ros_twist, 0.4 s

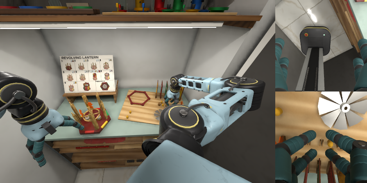R 145 -658 913, 4 -8 -100, 88 47 0, 14, tips 18 -15 131, 19 15 131, -19 15 131, -19 -15 131. L 401 -74 1115, 0 0 -100, 0 -100 0, 112, tips 19 66 131, 19 -66 131, -19 -66 131, -19 66 131. Base. Head -60 39. Camera 90 -67 1461, 39 -67 -63, -86 -50 0

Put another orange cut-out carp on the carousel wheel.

right_twist: {linear: {x: 0.007, y: -0.013, z: -0.011}, angular: {x: 0.01, y: 0.01, z: 0.00}}
right_gripper: {position: 0.014}
right_thumb: {thumb_x: 0.000, thumb_y: 0.000, thumb_z: 0.000}
right_index: {index_x: 0.000, index_y: 0.000, index_z: 0.000}
right_middle: {middle_x: 0.000, middle_y: 0.000, middle_z: 0.000}
right_ring: {ring_x: 0.000, ring_y: 0.000, ring_z: 0.000}
left_twist: {linear: {x: 0.009, y: -0.016, z: -0.004}, angular: {x: 0.01, y: 0.01, z: 0.00}}
left_gripper: {position: 0.112}
left_thumb: {thumb_x: 0.000, thumb_y: 0.000, thumb_z: 0.000}
left_index: {index_x: 0.000, index_y: 0.000, index_z: 0.000}
left_middle: {middle_x: 0.000, middle_y: 0.000, middle_z: 0.000}
left_ring: {ring_x: 0.000, ring_y: 0.000, ring_z: 0.000}
cmd_vel: {linear: {x: 0.070, y: -0.107}, angular: {z: -0.307}}
head: {pan: 0.00, tilt: 0.00}
